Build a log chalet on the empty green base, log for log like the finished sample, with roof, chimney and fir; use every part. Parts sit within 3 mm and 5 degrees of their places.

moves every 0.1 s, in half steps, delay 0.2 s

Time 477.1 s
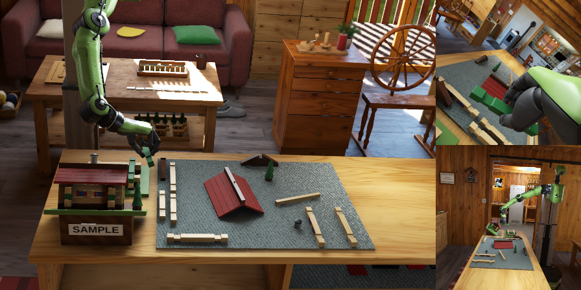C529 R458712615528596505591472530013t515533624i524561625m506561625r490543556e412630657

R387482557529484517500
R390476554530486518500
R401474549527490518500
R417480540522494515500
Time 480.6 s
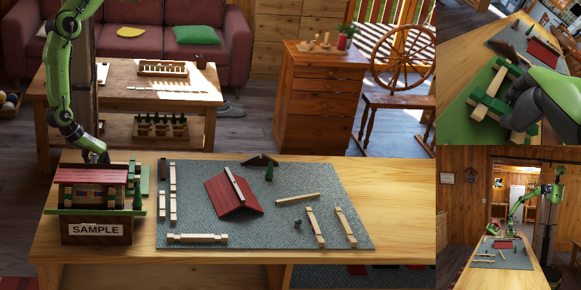C529 R416744636500600501600500510015t515531624i524561625m506561625r490543556e387636668

Rt500498500
Ri500501500r500499503
Rr500498506
R501490499503500503500t500497500i500502500m500503500r500497507
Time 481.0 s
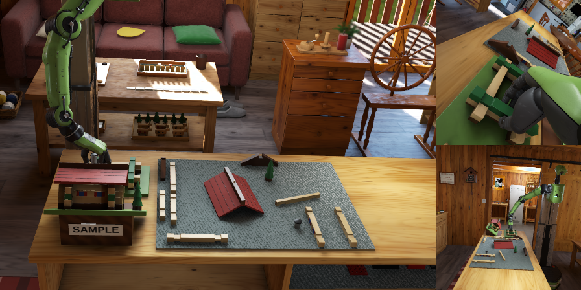C529 R416744636500600501600500509021t514529624i524565625m506565625r490543556e387636668

R503474497507500510500r500499506
R513464494508500515500t501506500i500496500m500495500r500499505
R527466491508502515500t501506500i500495500m500495500r500500503
R556476481501510516500i500495500m500495500
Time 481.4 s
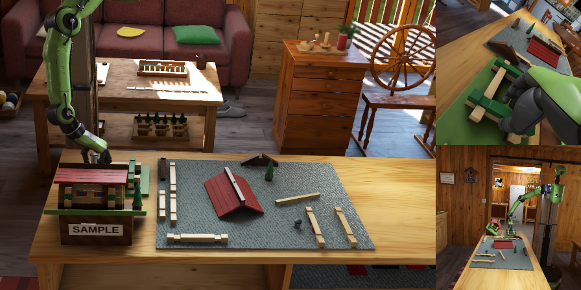C529 R416741636495600504599504510026t514526624i524567625m506568625r490540564e388632666

R586486470489520518500t500501500i500499500m500499500
R611488467481528517500t500505499i500498500m500497499r500500499
R623484469474536513500t500503500i500497500m500497500r500500501
R626474475470540508500t500504499i500498499m500498499r499500500
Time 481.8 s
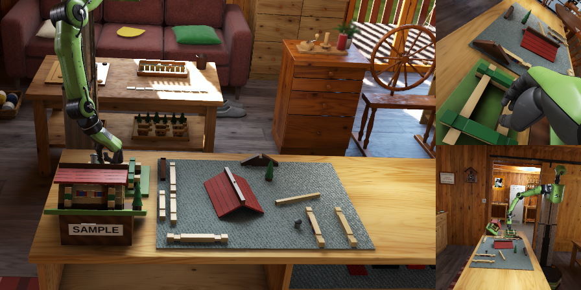C529 R430736631483599503599517500015t515532624i524562625m506562625r490540566e395623658

R620464483466540504500t500500501i500498500m500499500r500500501
R600460485468536497500t500499500
R577462481471530491500
R558468466474528486500
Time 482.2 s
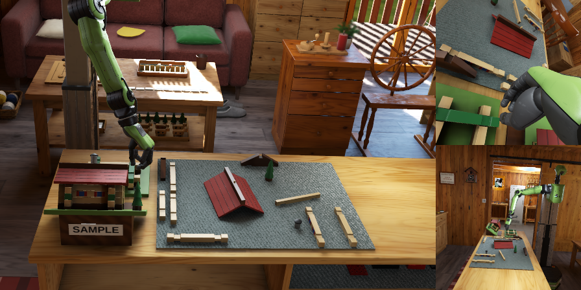C529 R455730626477596488593518469009t515535624i524559625m506559625r490540566e410615652

R546476447474528483500
R539480433475532482500
R535482428473536482500
R530484432474540483500
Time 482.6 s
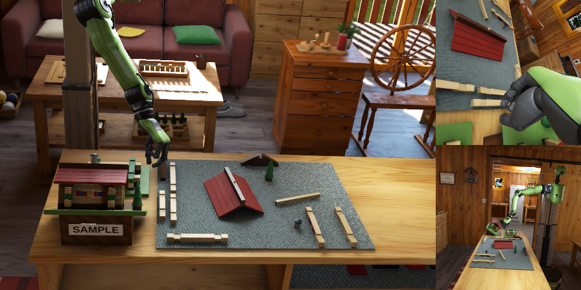C529 R467724617482595474585502447009t515534624i524558625m506559625r490540566e415615651

R525490445479542486500
R519496458484542488500
R516502472488544489500
R512508486493544493500
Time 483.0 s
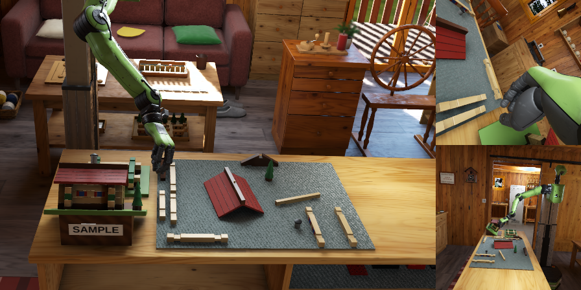C529 R472721604483592464565483426009t515534624i524558625m506559625r490540566e413628656

R510516502497542494500
R510524518503544497500
R517532536507546499500
R527538559513546502500
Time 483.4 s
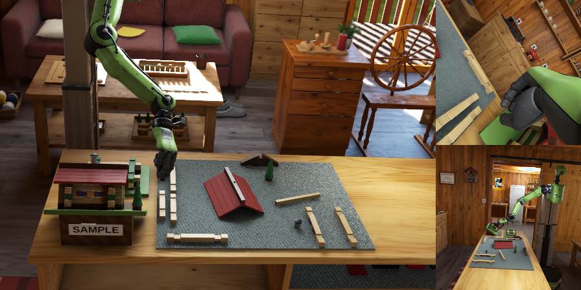C529 R474724602477591467538477410009t515534624i524558625m506559625r490540566e418642663

R537544583518544505500
R545542600522540507500
R550536609525534507500
R554528613525530507500
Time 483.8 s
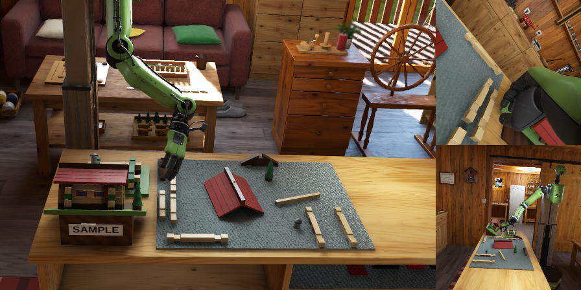C529 R479732614468593483510486402009t515534624i524558625m506559625r490540566e431655673

R557520613526524508500
R557514613526520508500
R555510615525516510500
R552506617525514510500
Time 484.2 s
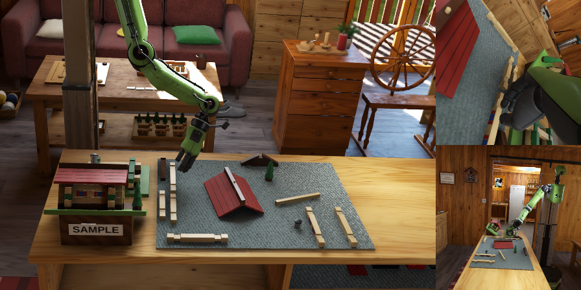C529 R491739641461592511487506401009t515534624i524558625m506559625r490540566e448661685

R551500619525512510500
R545500618522510510500
R537504618519508509500
R520512606517506509500
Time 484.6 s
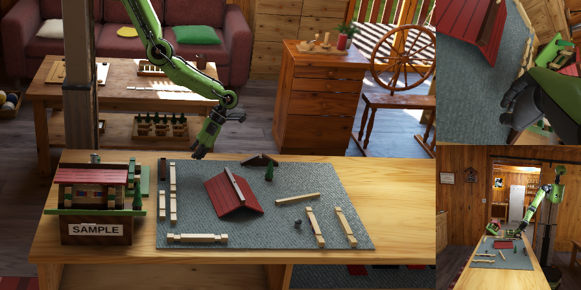C529 R502739667457585531476522405009t515534624i524558625m506559625r490540566e463661697

R501524588514506509500
R486532562507506507500
R480532537
R481524517500502503500
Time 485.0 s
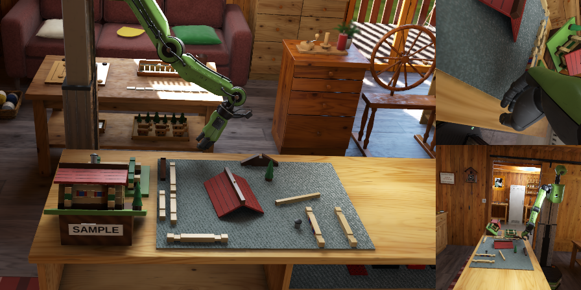C529 R505742688453578541470530409009t515534624i524558625m506559625r490540566e471661707

R491512505
R500504500500502500500
R503500500
hold
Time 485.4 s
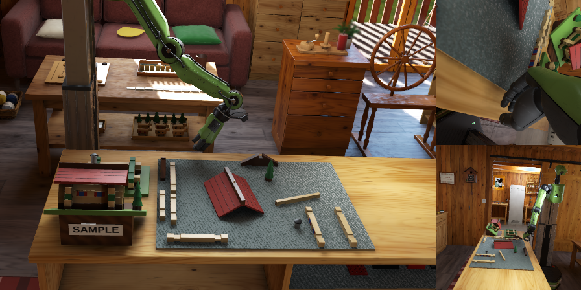C529 R501746692453577542468530410009t515534624i524558625m506559625r490540566e470663710

R500490500500500503500t500492500i500509500m500508500
R500472500502502509500
R503450497503504516500
R506430497506506522500
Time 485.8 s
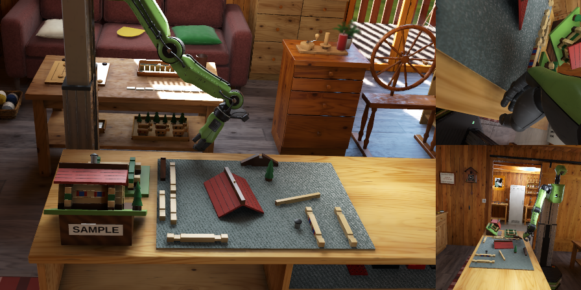C529 R502745692452577543467529410016t515531624i524562625m506563625r490540566e471662710

R514426495509498516500
R530436489517482504500
R540450485523466493500
R543458488525452486500
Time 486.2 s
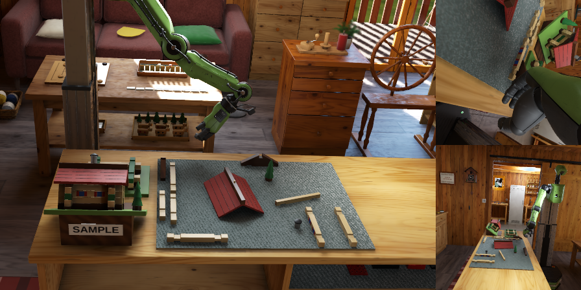C529 R503733691445569546463529412026t515527624i524567625m506567625r490540566e474659708

R537464493521444481500
R530466500514444477500
R520470504506452473500
R507472507500460476500
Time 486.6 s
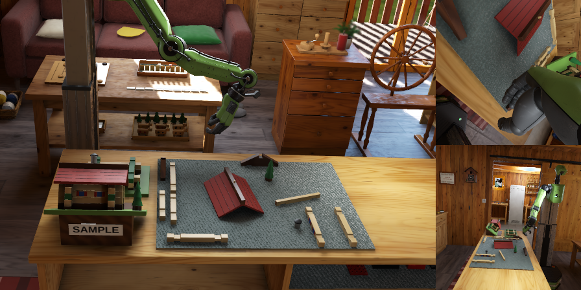C529 R512722688437569536500547412026t515527624i524567625m506567625r490540566e472659706

R498472510498466477500
R492470515495468477500
R482468516495470477500
R467468514492472480500
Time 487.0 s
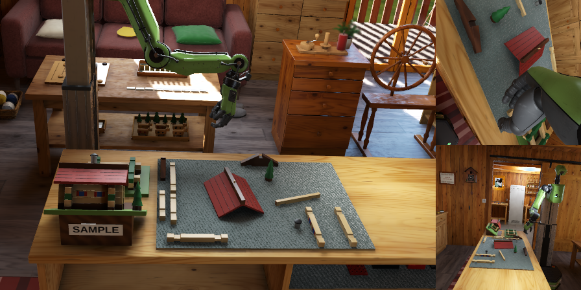C529 R513717689441578520530544416026t515527624i524567625m506567625r490540566e460666703

R455464513491474481500
R450458513491474481500
R458446511490474480500
R476430509490474477500
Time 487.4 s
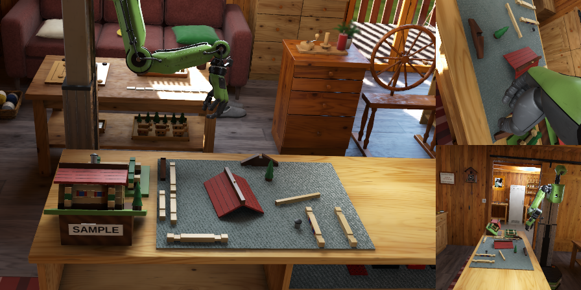C529 R506709691454589502557531424026t515527624i524567625m506567625r490540566e444670699

R493432498488478475500
R506452483487482480500
R518488460487484482500
R526524433485482484500
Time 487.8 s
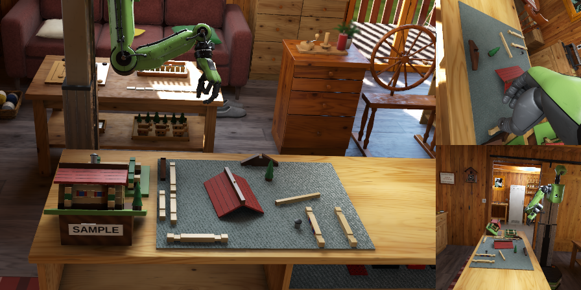C529 R502696691471595487573514433026t515526624i524567625m506567625r490540566e432668690

R528552412485482484500
R523566401488482484500
R512572392489480485500
R500572387489480488500
